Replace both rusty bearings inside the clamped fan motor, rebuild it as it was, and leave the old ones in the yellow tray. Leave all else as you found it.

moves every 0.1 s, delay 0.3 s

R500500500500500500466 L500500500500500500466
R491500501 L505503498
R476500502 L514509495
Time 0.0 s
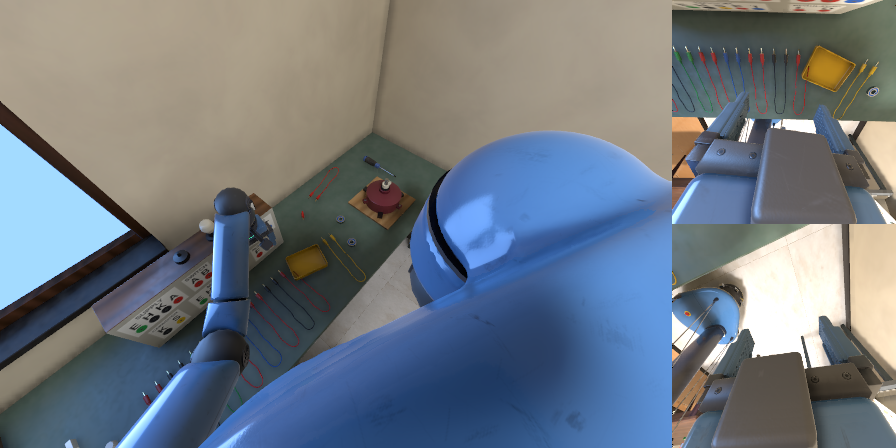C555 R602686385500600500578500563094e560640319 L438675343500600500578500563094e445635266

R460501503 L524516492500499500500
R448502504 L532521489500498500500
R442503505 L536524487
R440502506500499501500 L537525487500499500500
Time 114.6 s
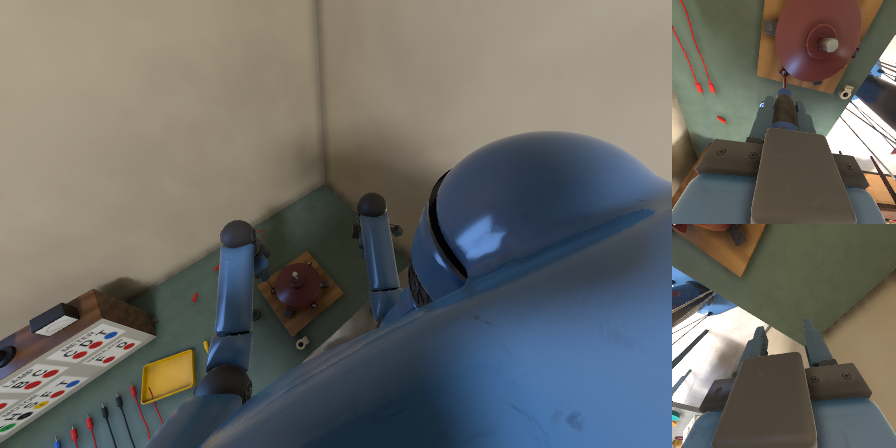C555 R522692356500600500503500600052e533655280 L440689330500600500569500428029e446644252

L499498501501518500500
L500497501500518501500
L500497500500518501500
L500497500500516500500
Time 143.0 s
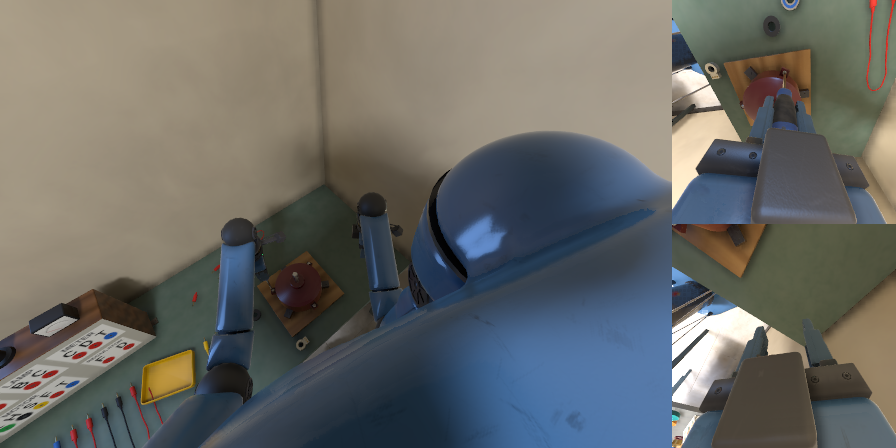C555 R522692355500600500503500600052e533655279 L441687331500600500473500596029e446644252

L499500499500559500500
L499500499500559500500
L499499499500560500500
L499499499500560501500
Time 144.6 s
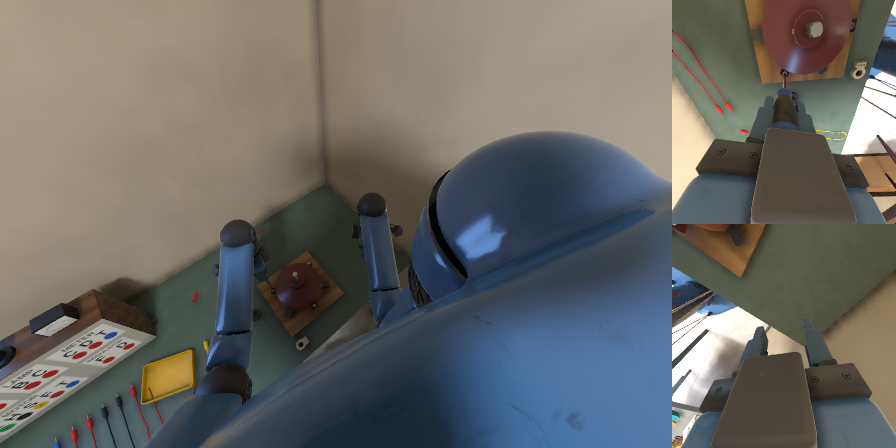C555 R522692356500600500503500600052e533655280 L440688331500600500542500409029e446644252

L501501498500450500500
L501501498500441499500
L501501499500440499500
L501501499500439499500
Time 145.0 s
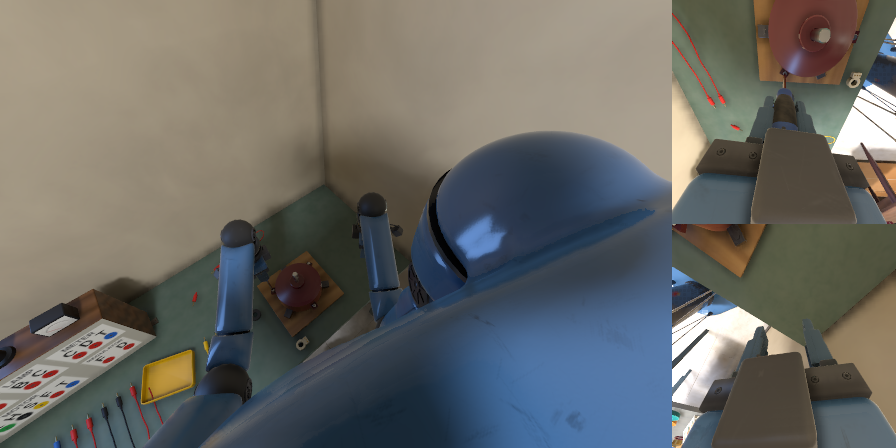C555 R522692356500600500503500600052e533655280 L440688330500600500563500422029e446644252

L502501499500439500500
L502501500500440500500
L502501500500440499500
L501501500500440499500
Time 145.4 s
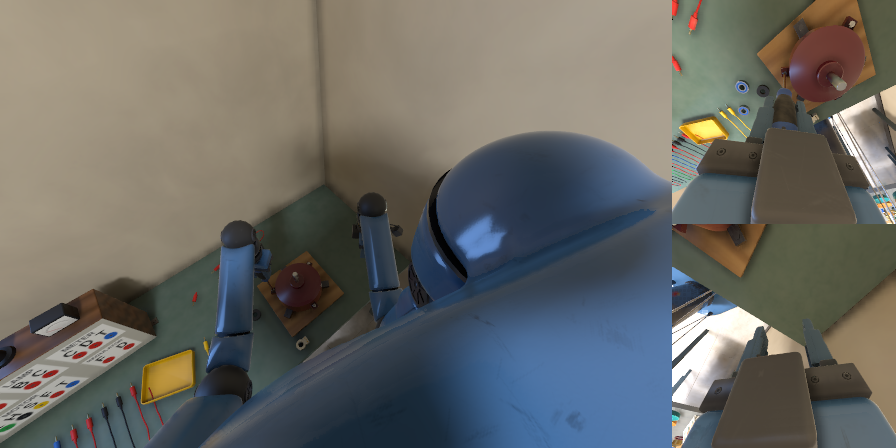C555 R522692356500600500503500600052e533655280 L441688330500600501600500501029e446645252

L501501501500440499500
L501501501500440500500
L501501501500440500500
L501501501500440500500
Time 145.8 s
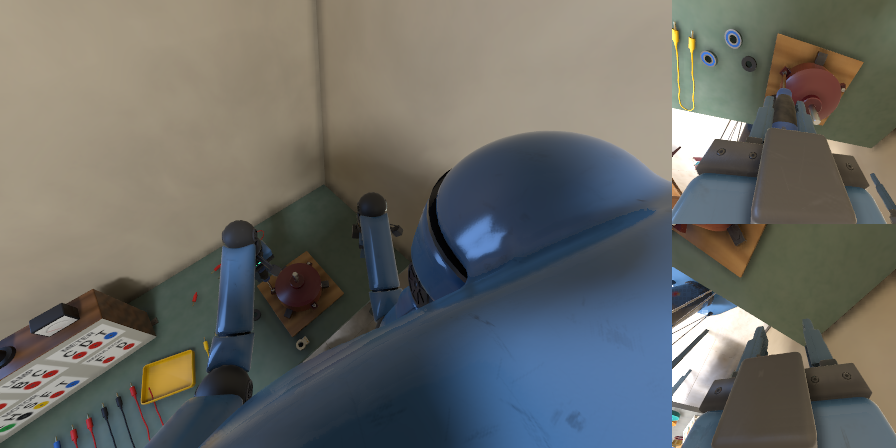C555 R522692356500600500503500600052e533655280 L441688330500600500562500579029e446645251

L501500501500444500500
L500497501500465500500
L500494500500492500500
L500494499500523500500
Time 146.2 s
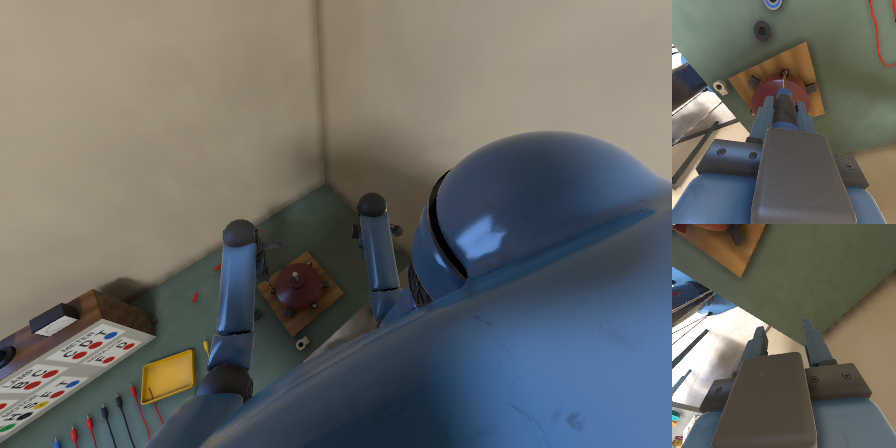C555 R522692356500600500503500600052e533655280 L441688331500600500477500597029e446644252

L500497499501547500500
L499499499500557500500
L499500499500559500500
L499500499500559500500
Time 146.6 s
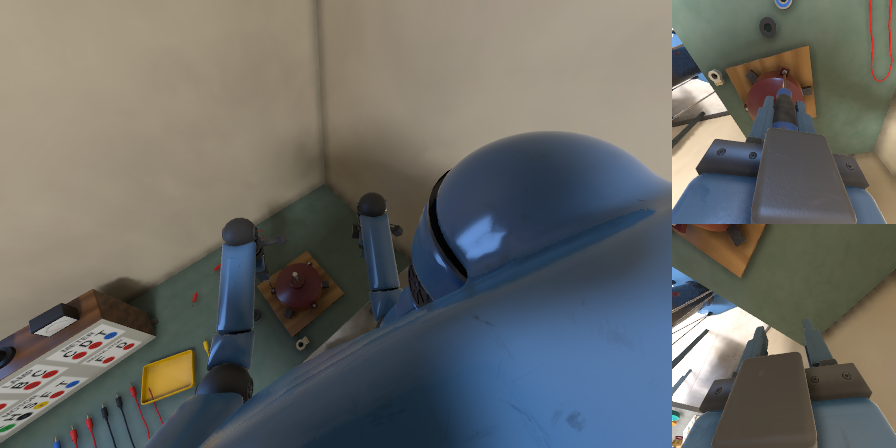C555 R522692355500600500503500600052e533655279 L442687330500600500483500598029e447644252

L499500499500559500500
L499499499500559501500
L499499499500559501500
L499499499500559500500
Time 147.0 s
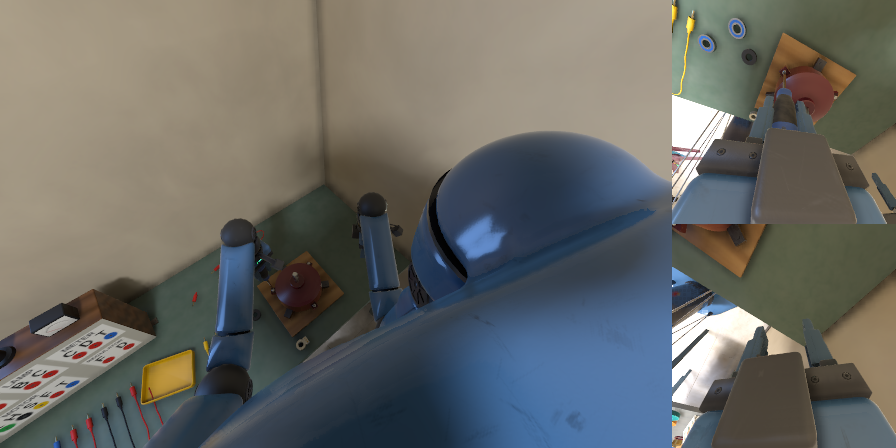C555 R522692356500600500503500600052e533655279 L441687330500600501566499576029e446644252

L499500500500559500500
L499500501500559500500
L499499501500560500500
L499499501501560500500
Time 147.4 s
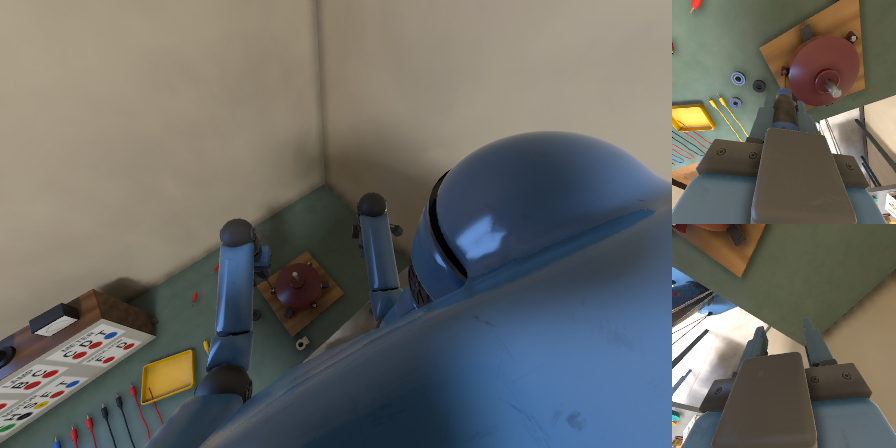C555 R522692356500600500503500600052e533655280 L441687330500600500600500496029e446644252

L500500500501556501500
L500504500500540501500
L500506500500522500500
L500504500500509500500
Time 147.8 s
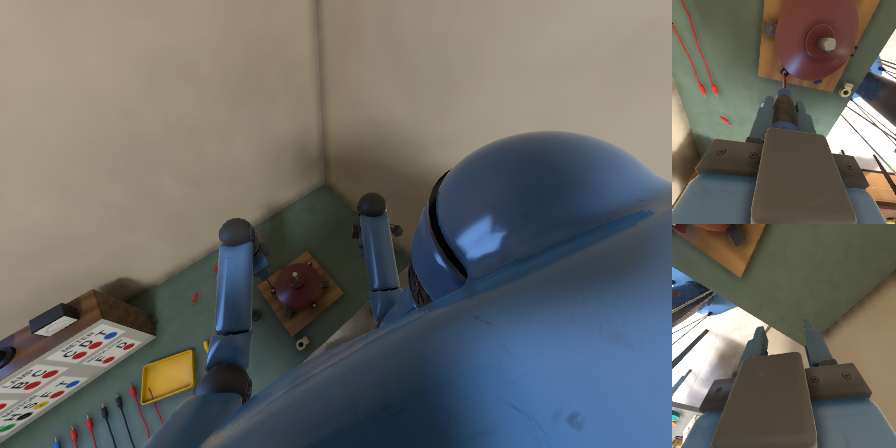C555 R522692355500600500503500600052e533655279 L440687330501600501559500420029e446644252

hold
hold
L500501499500475500500
L500501499500450500500
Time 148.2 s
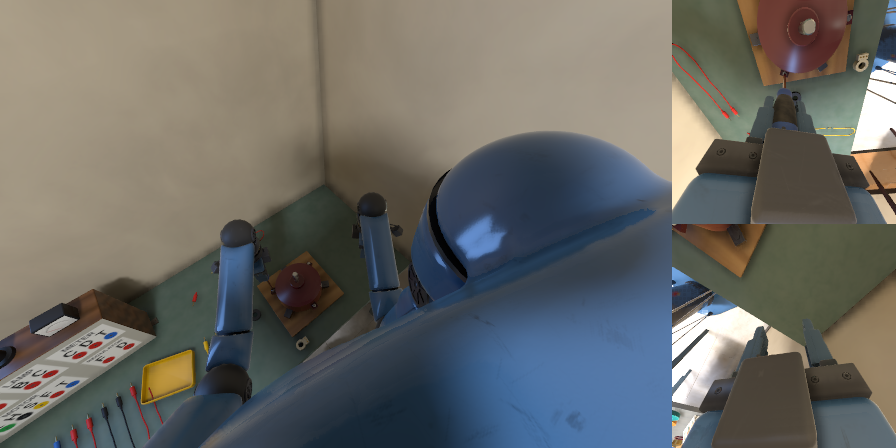C555 R522692356500600500503500600052e533655280 L440688331500600500533500406029e446644252

L500501499500441500500
L501501499500440499500
L501501499500440500500
L501501499500440500500
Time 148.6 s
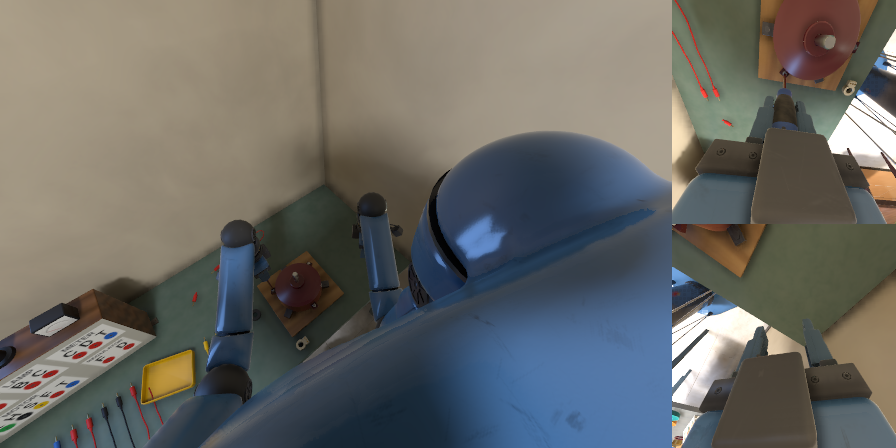C555 R522692356500600500503500600052e533655280 L440688330500600501572500431029e446644252

L501501500500440499500
L501501500500440499500
L501501500500440499500
L501501500500440500500
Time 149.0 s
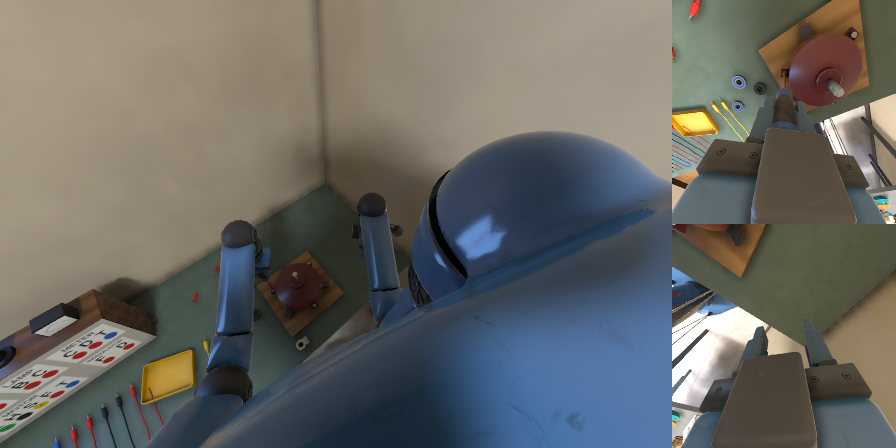C555 R522692356500600500503500600052e533655280 L441688330500600501599500513029e446645252

L501501501500440500500
L501501501500439500500
L501501501500439500500
L500500501500444500500
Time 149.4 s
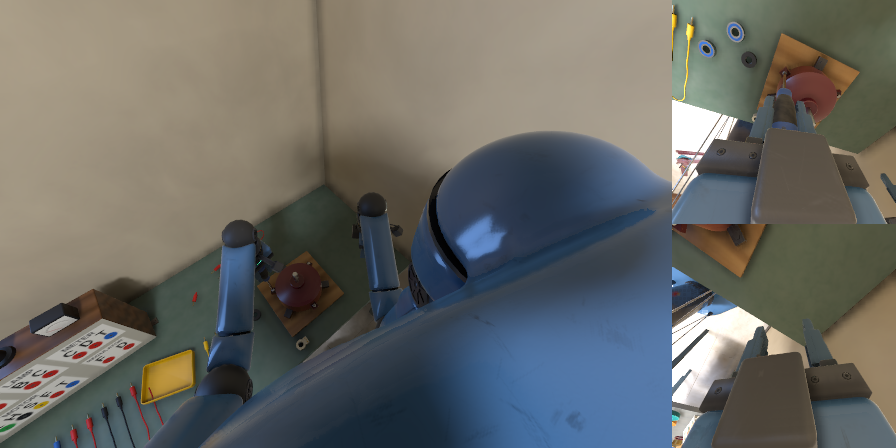C555 R522692356500600500503500600052e533655280 L441688330500600500552500586029e446644252

L500497500501465499500
L500494500501491500500
L500494499500523500500
L501497499500548500500
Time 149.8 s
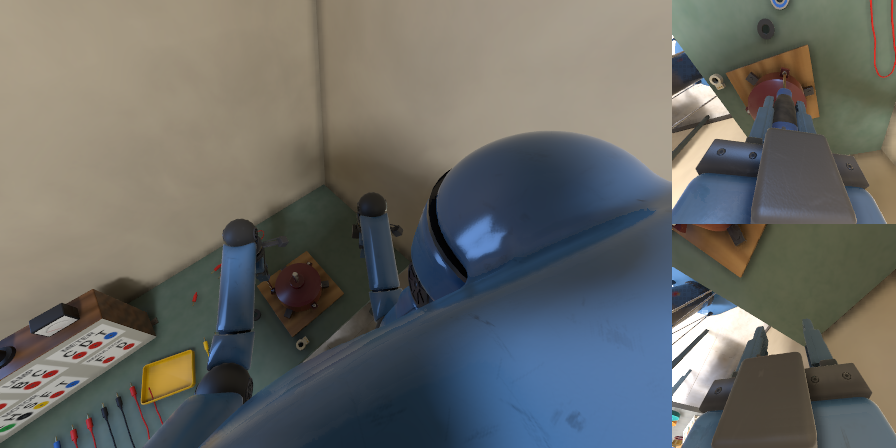C555 R522692356500600500503500600052e533655279 L441688331500600500472500596029e446644252

L500499499500557500500
L500500499500559501500
L499500499500559501500
L499500499500559500500
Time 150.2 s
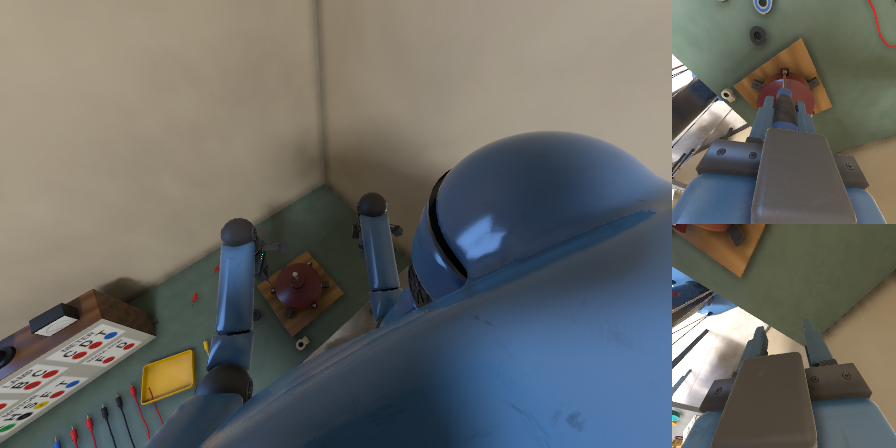C555 R522692356500600500503500600052e533655280 L441687330501600501515499599029e446644252

L499499499500559500500
L499499499500559500500
L499499500500559500500
L499500500500559500500
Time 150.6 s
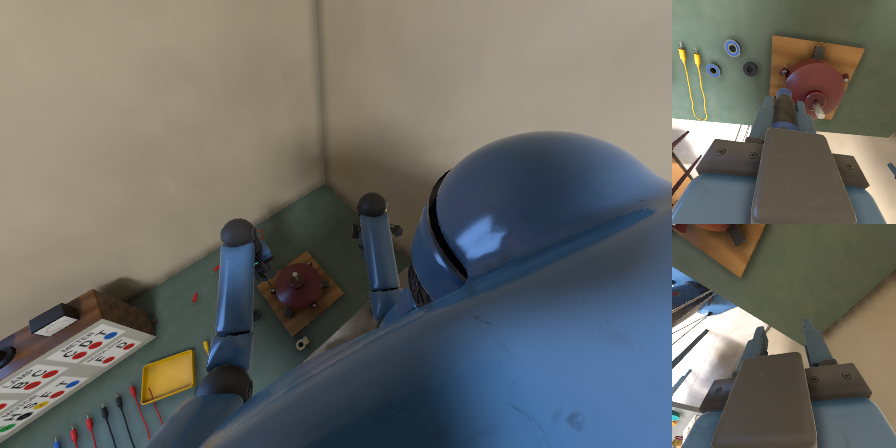C555 R522692356500600500503500600052e533655279 L441687330500600500586499551029e446644252

L499500500500559501500
L499499501501560501500
L499499501501560500500
L499500501500556500500
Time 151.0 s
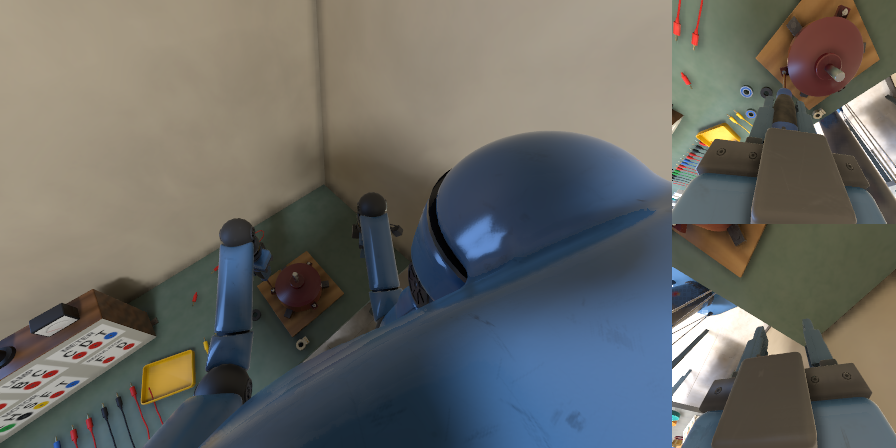C555 R522692356500600500503500600052e533655279 L441687330501600500593500464029e446644252

L500504501500540500500
L500506500500522500500
L500504500500509500500
L500501500
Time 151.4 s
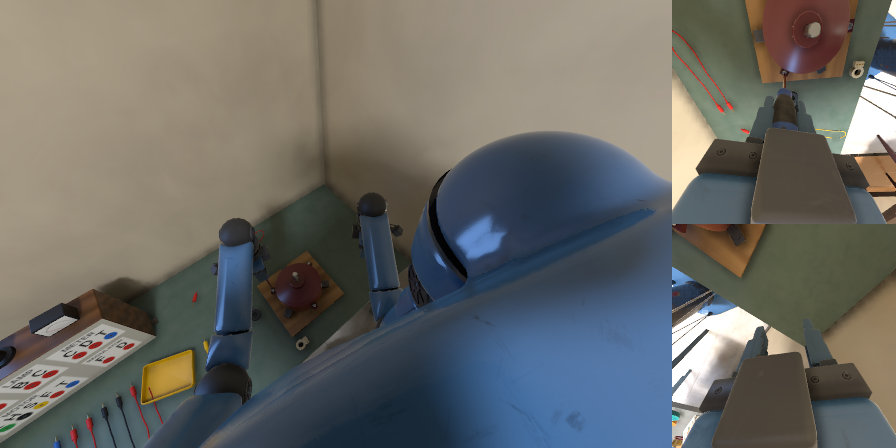C555 R522692356500600500503500600052e533655280 L440687331500600500535500406029e446644252

hold
hold
L500501499500476500500
L501501499500451500500
L501501499500442500500
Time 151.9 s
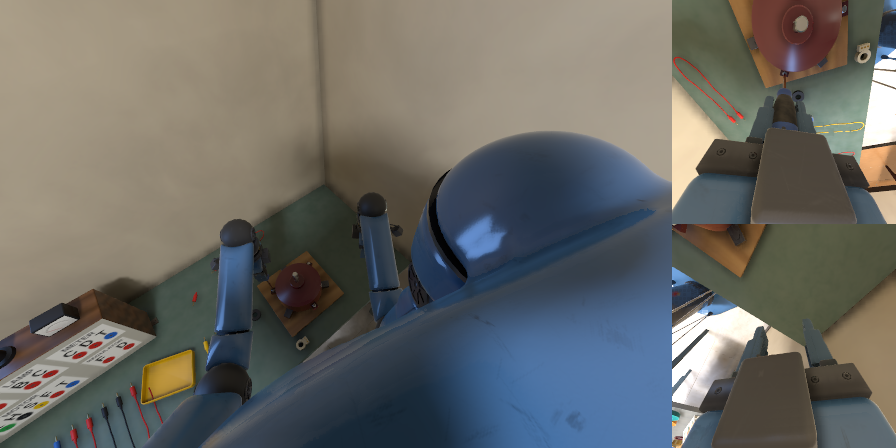C555 R522692356500600500503500600052e533655280 L440688331501600500523500403029e446644252

L501501499500441500500
L501501499500441500500
L501501499500442499500
L501501500500442499500
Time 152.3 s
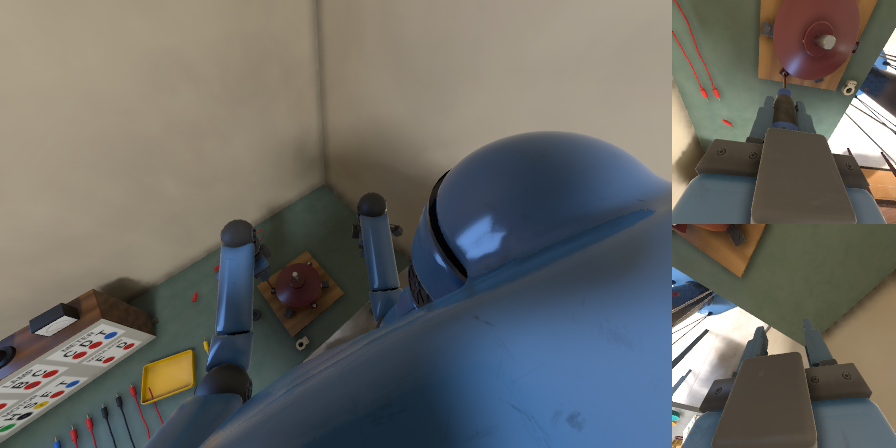C555 R522692356500600500503500600052e533655280 L440688330500600500572500430029e446644252

L501501500500441499500
L501501500500441500500
L501501500500441500500
L501501500500441500500
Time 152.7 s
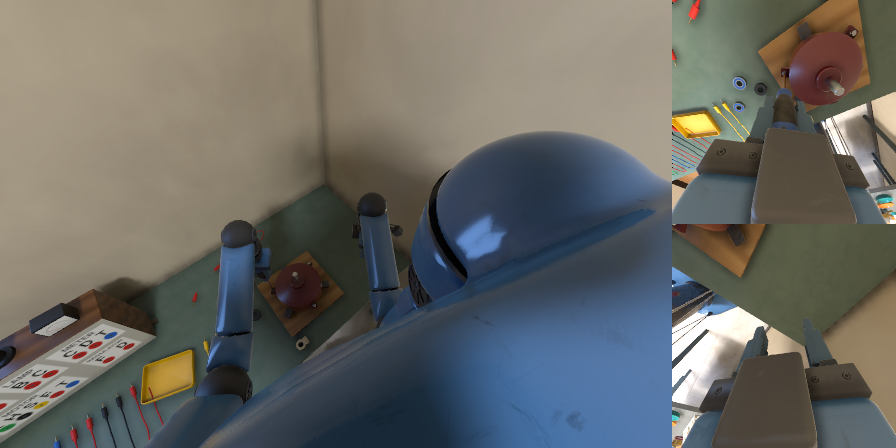C555 R522692356500600500503500600052e533655280 L441688330500600500599500510029e446644252

L501501500500441499500
L500501501500441499500
L500501501500442499500
L500500501500442500500
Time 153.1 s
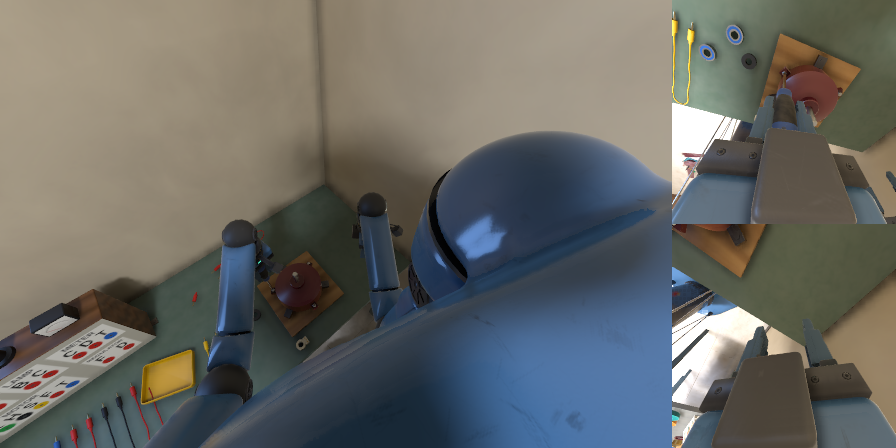C555 R522692356500600500503500600052e533655280 L441688330500600500555500583029e446644252

L501500501500441500500
L500500501500441500500
L500500501500442500500
L499500500500442500500
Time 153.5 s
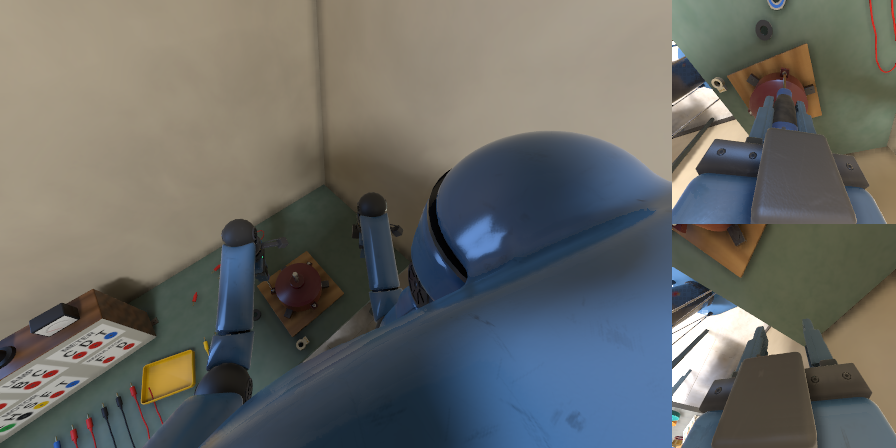C555 R522692356500600500503500600052e533655280 L441688331500600500472500596029e446644252

L499500500501446500500
L499500500501467500500
L500500500500489500500
L500500500500498500500
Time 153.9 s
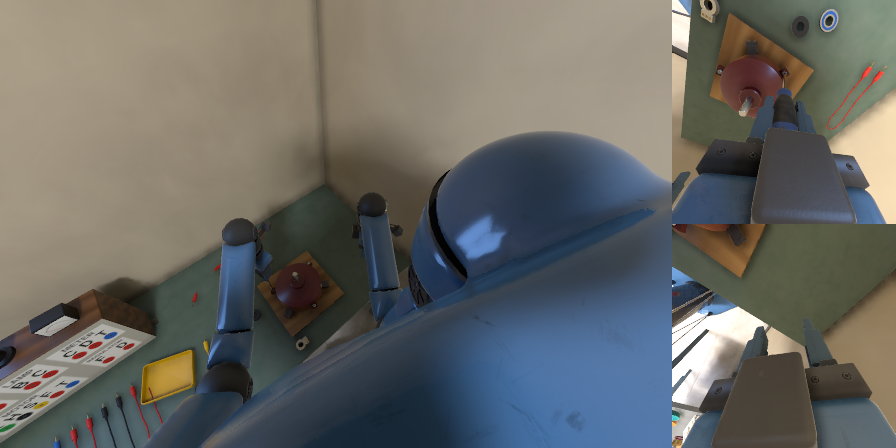C555 R522692356500600500503500600052e533655280 L441688331500600500408500539029e446644253

hold
hold
L500496500500502500500
L500491500500504500500
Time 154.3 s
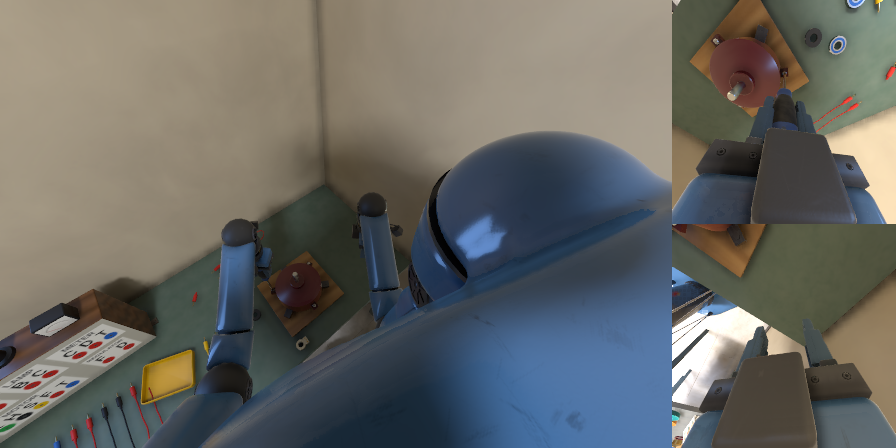C555 R522692356500600500503500600052e533655280 L441688331500600501400500510029e446644252

L502484500500507500500
L506481499500513500500
L511487497500529500500
L516495494500545500500
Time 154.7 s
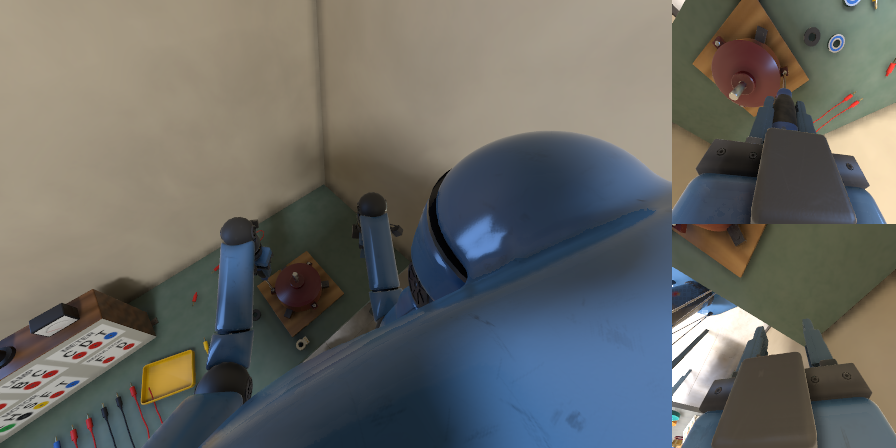C555 R522692356500600500503500600052e533655279 L441686331500600501401500514029e446644253

L518499493500553500500
L518500492500554500500
L518500492500554500500
L518500493500554500500
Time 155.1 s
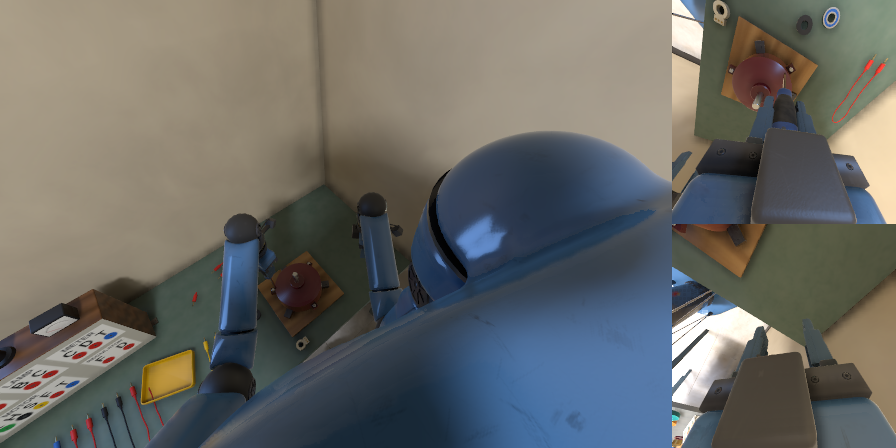C555 R522692356500600500503500600052e533655279 L446681329500600501421500561029e448644252

L519499493500555500500
L519499493500554500500
L518500493500554500500
L518500493500554500500
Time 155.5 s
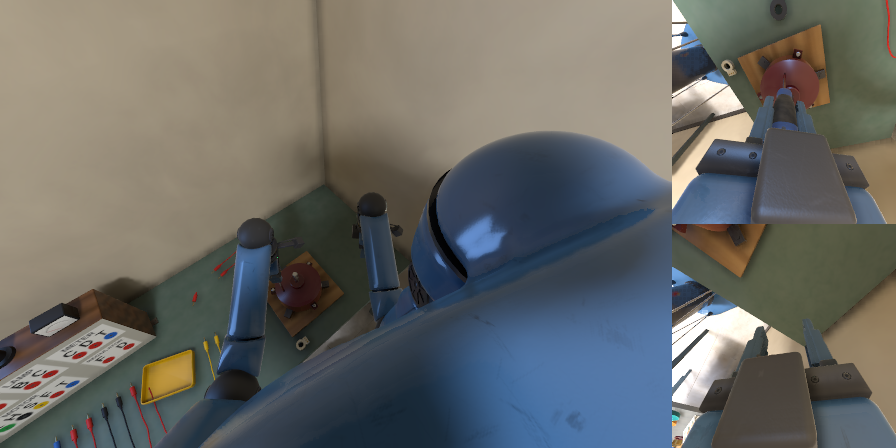C555 R522692356500600500503500600052e533655280 L454681326500600500491500600029e451645250

L518500492500554500500
L518500492500554499500
L518500493500555499500
L518500493500554500500
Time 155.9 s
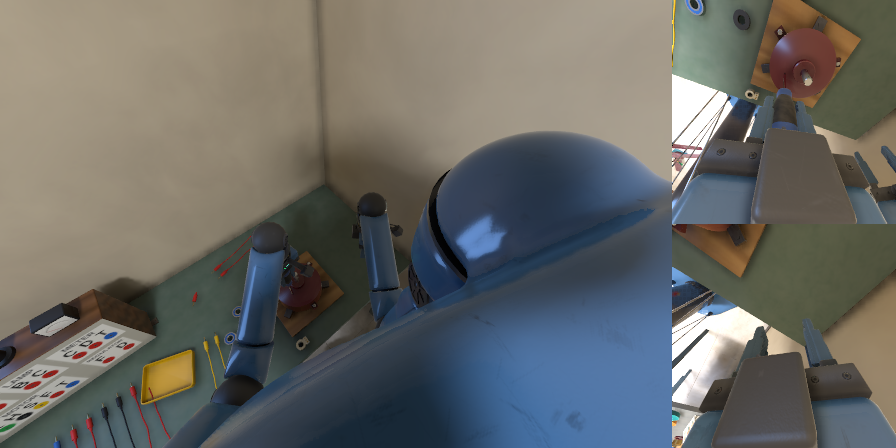C555 R522692356500600500503500600052e533655280 L462681323500600500567500574029e454646248

L518500493500554500500
L518499493500554500500
L519499492500554500500
L517501493500551500500
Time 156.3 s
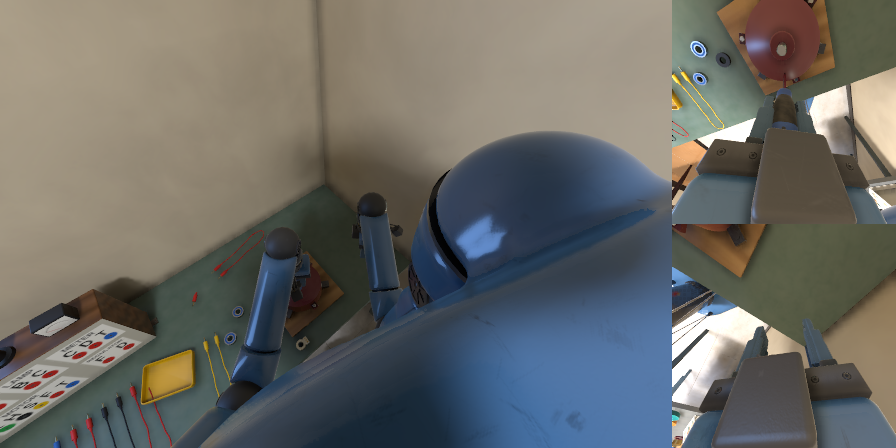C555 R522692356500600500503500600052e533655279 L470681320500600500600500502029e456647245

L512507496501536500500
L506512498501519500500
L502509499500508500500
hold
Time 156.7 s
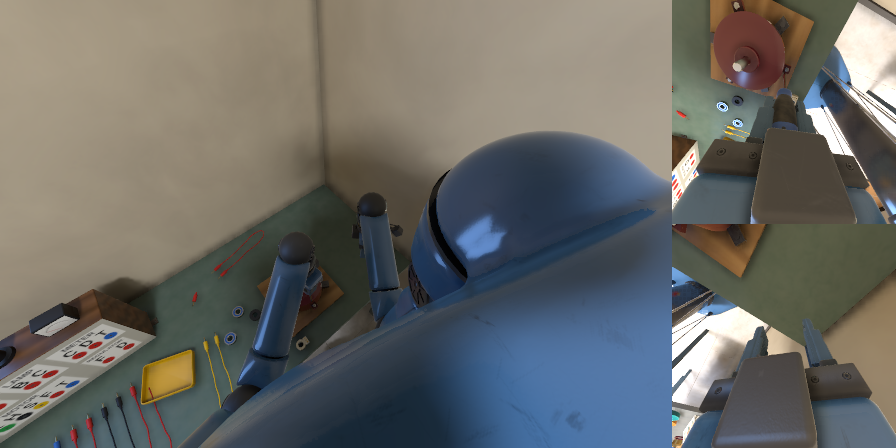C555 R522692356500600500503500600052e533655280 L478682317500600500573500432029e458648244

hold
hold
L500505499
L499510499
L499511499
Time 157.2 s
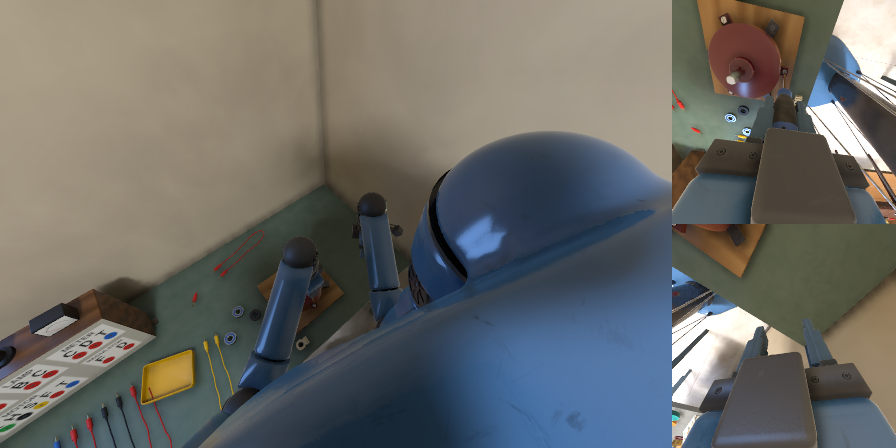C555 R522692356500600500503500600052e533655279 L479685317500600500565500424029e459648243

L500508500
L500504500
hold
hold
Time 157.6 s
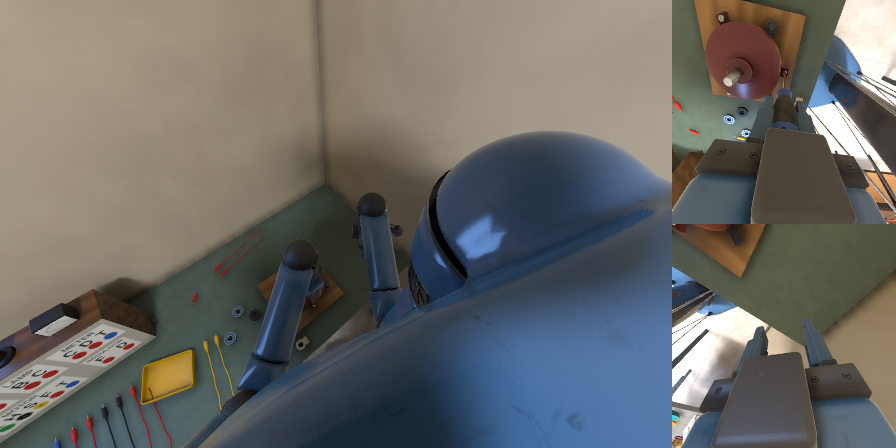C555 R522692356500600500503500600052e533655279 L479688317500600500565500424029e458649242

L501501500500475500500
L501501499500450500500
L501501499500441500500
L501501500500441500500
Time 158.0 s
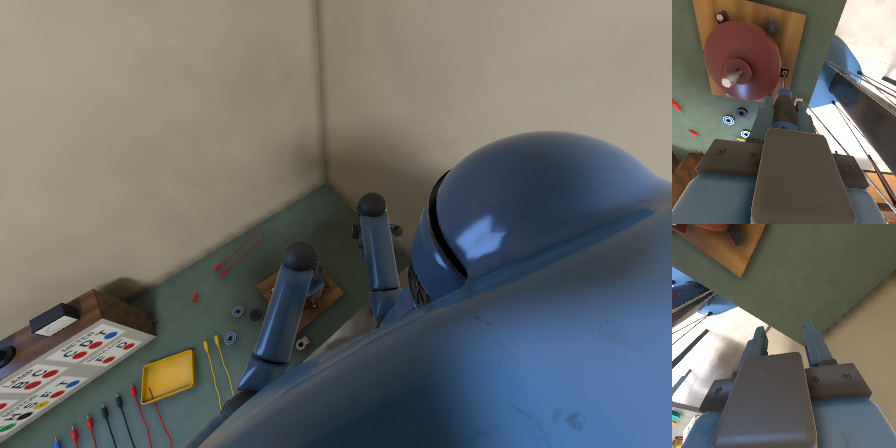C555 R522692356500600500503500600052e533655280 L479689317500600500568500427029e458649242

L501501500500441500500
L501501500500440500500
L501501501500440500500
L501501501500440500500
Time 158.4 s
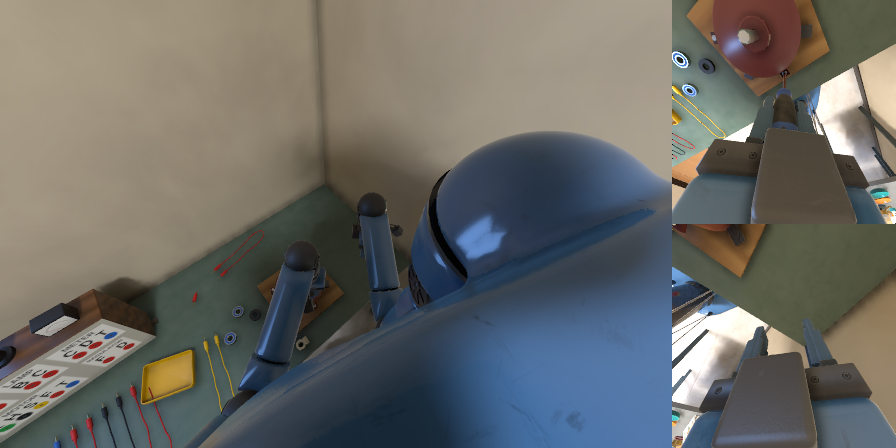C555 R522692356500600500503500600052e533655280 L479689317500600500600500505029e458649242

L501501501500440500500
L501501501501440500500
L500501501501440500500
L500501501501440500500
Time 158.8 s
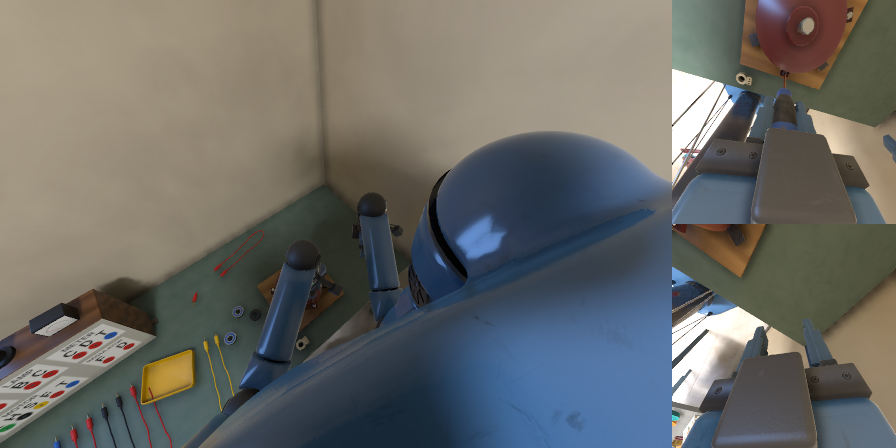C555 R522692356500600500503500600052e533655280 L480689317500600500558500581029e459648242

L500501501500440500500
L499500501500444500500
L499497501500465500500
L500494500500491500500
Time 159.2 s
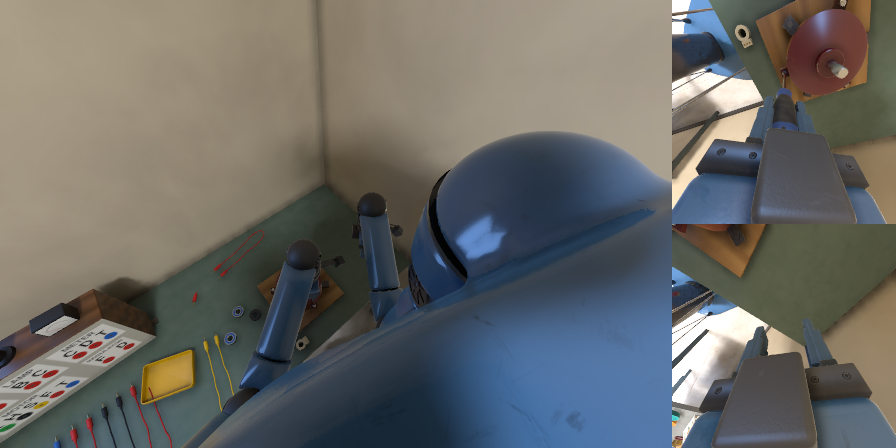C555 R522692356500600500503500600052e533655280 L480689317500600500472500596029e459648243

L501494499501523500500
L501497499501547500500
L500499498500557500500
L500499498500559500500
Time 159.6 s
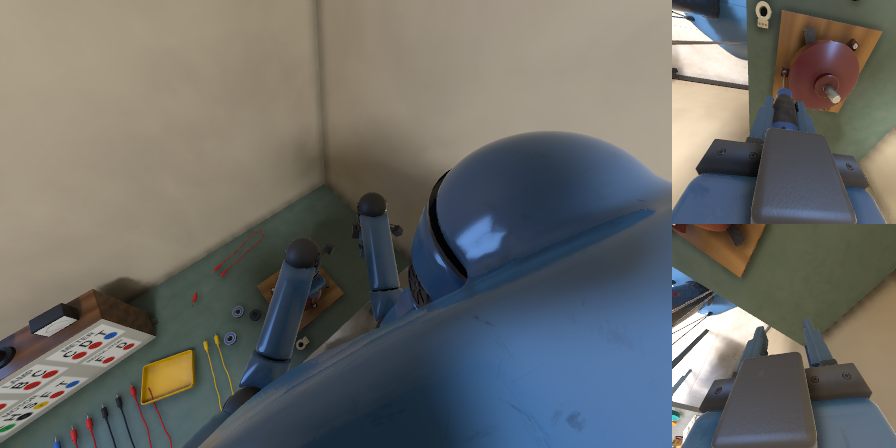C555 R522692355500600500503500600052e533655279 L480688318500600500441500580029e459648243

L499500499500559500500
L499500499500559501500
L499500499500559501500
L499499499500560500500
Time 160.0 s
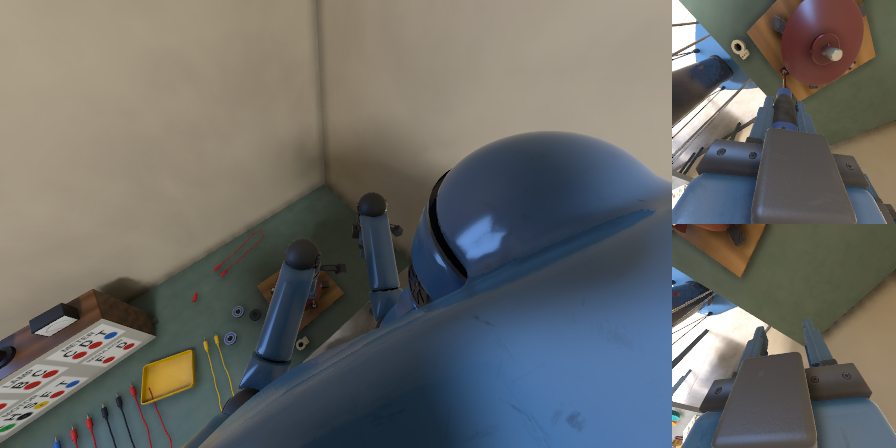C555 R522692356500600500503500600052e533655280 L480687317500600501522499598029e459648242

L499499499499560500500
L499500499500559500500
L499500500500559500500
L499500500500559501500
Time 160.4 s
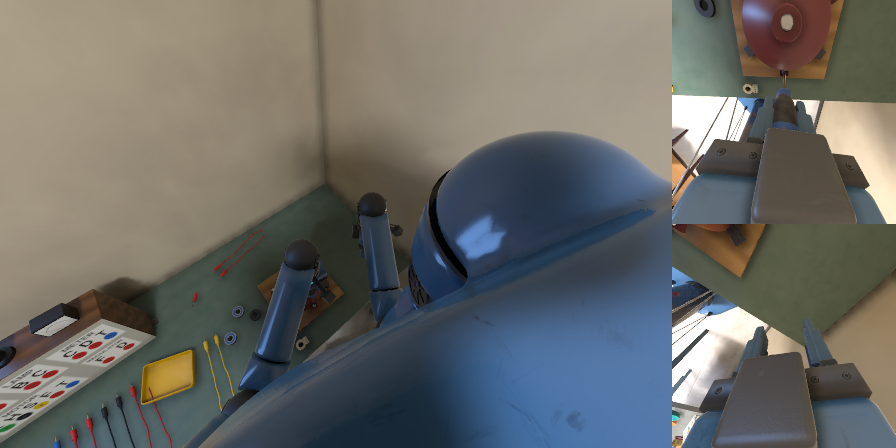C555 R522692356500600500503500600052e533655280 L479687317500600500590500544029e458648242

L499499501500559501500
L499500501500556500500
L499503500500540500500
L500506500500522500500
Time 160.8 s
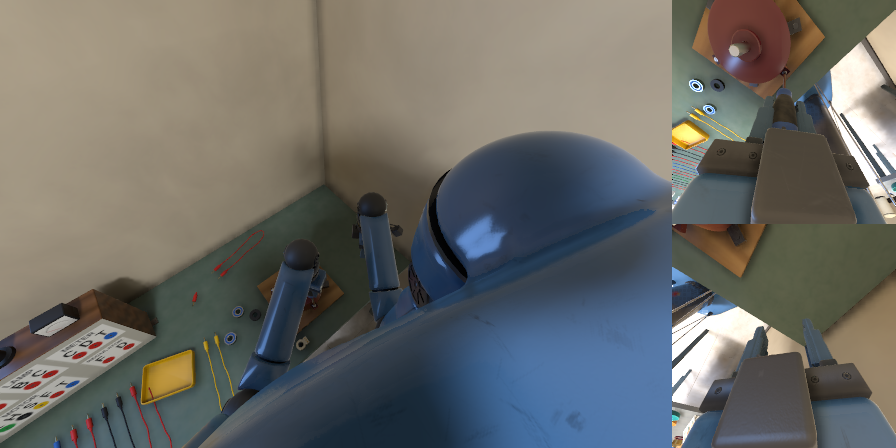C555 R522692356500600500503500600052e533655279 L479687317500600500590500457029e458648242

L500505500500510500500
hold
hold
L500501499500474500500
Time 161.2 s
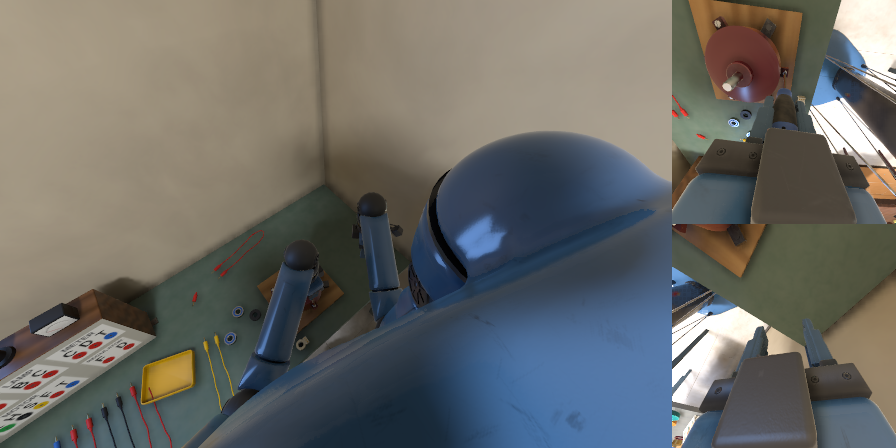C555 R522692356500600500503500600052e533655280 L479689317500600500558500418029e458649242

L501501499500449500500
L501501499500441500500
L501501499500440500500
L501501499501439500500
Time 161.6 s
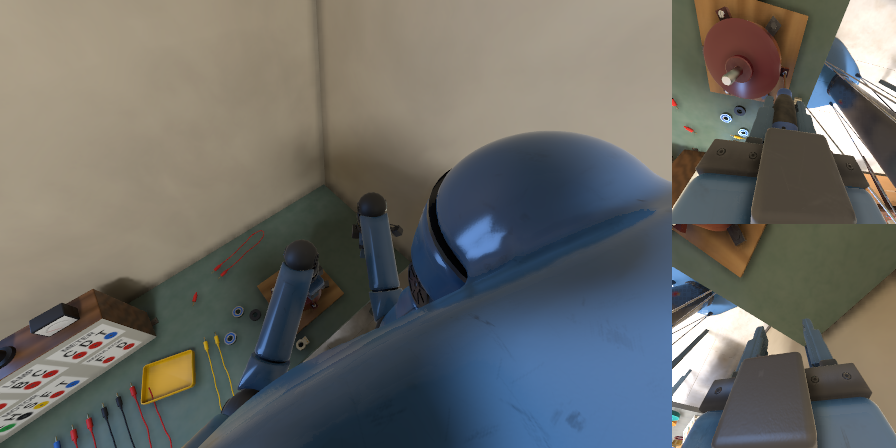C555 R522692356500600500503500600052e533655280 L479689317500600500576500435029e458648242

L502501500500439500500
L502501501500440500500
L501501501500440500500
L501501501501440499500
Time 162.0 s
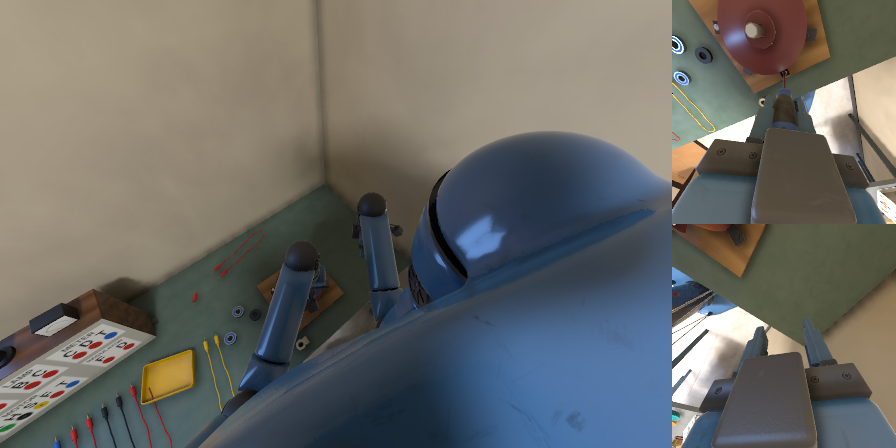C555 R522692356500600500503500600052e533655280 L479689317500600500598500518029e458649242

L501501501501439500500
L501501501501439500500
L500501501501440500500
L500501502500440499500
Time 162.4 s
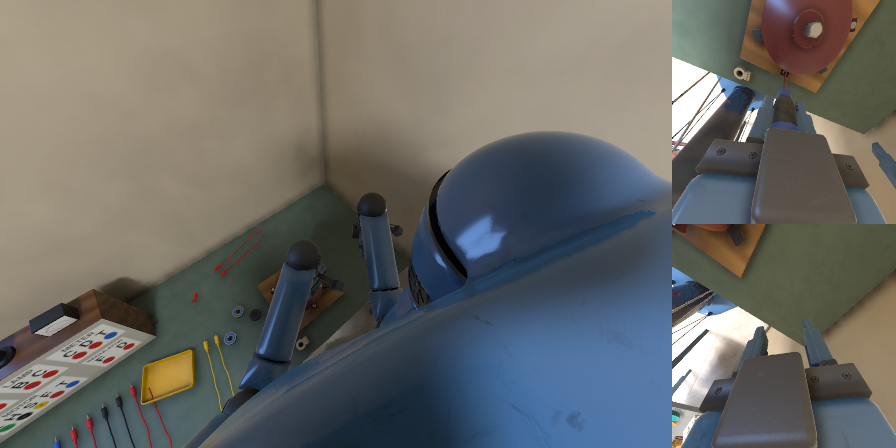C555 R522692356500600500503500600052e533655280 L480689317500600500548500588029e459648242

L500500502500444499500
L500497501500464500500
L500494500501491500500
L500494499501523500500
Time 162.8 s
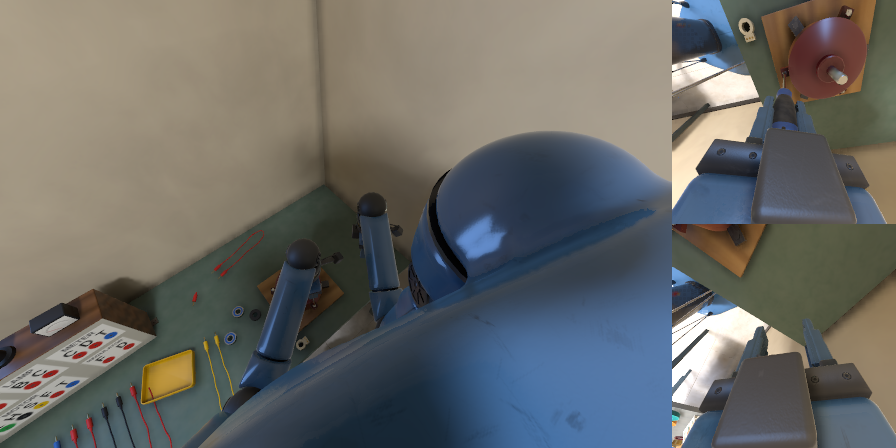C555 R522692356500600500503500600052e533655280 L480689318500600500461500592029e459648243

L500497498500547500500
L500499498500557500500
L500500499500559500500
L499500499500559500500
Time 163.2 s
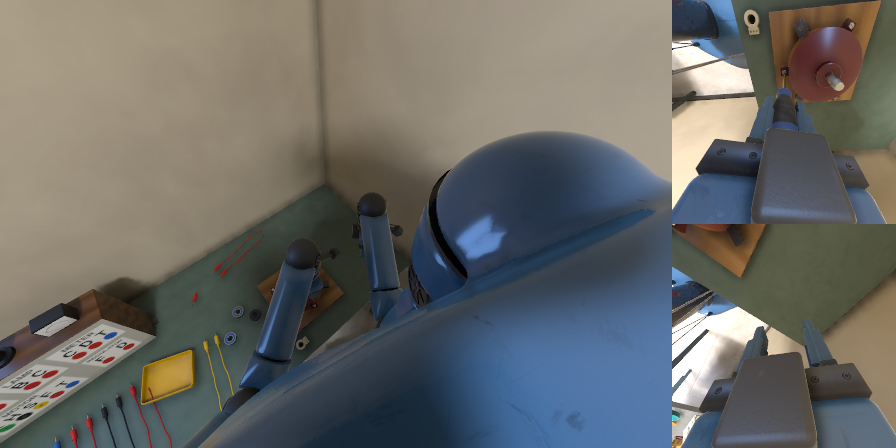C555 R522692355500600500503500600052e533655279 L480687317500600501466499594029e459648242

L499500499500559500500
L499499499500559501500
L499499499500560501500
L499500499500560500500
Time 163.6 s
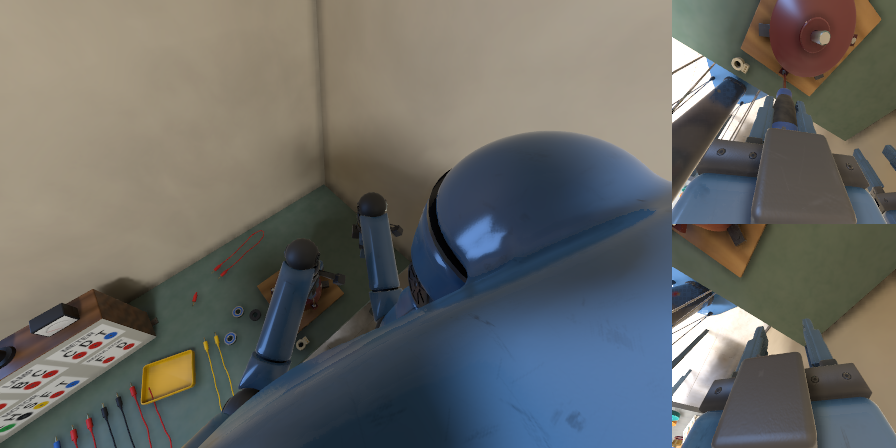C555 R522692356500600500503500600052e533655279 L480687317501600501552499586029e459648242

L499500499500559500500
L499499500500559500500
L499499501500559501500
L499500501500559501500
